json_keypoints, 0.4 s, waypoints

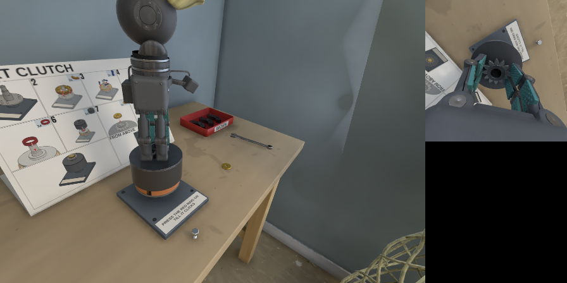R 836 -294 149, -1 0 -100, 5 100 -1, 51. Camera 804 76 375, -20 -84 -50, -98 18 10
{"arm": {"points": [836.5, -293.6, 269.4, 833.7, -329.4, 149.5, 837.4, -258.9, 149.2]}}

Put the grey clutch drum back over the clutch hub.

{"arm": {"points": [836.2, -293.1, 261.4, 833.9, -324.5, 141.6, 837.2, -263.0, 141.3]}}
